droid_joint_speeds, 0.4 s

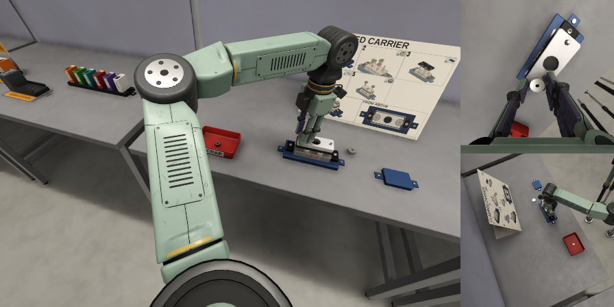R joints -17 111 88 93 69 91 4, 673 -280 89, 0 0 -100, -99 -17 0, 34. Torso joints 618. Camera 235 -8 497, 68 -7 -73, -11 -99 0

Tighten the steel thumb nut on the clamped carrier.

[0.00, -0.02, -0.02, 0.00, 0.02, 0.01, -2.17, 0.72, 0.000]
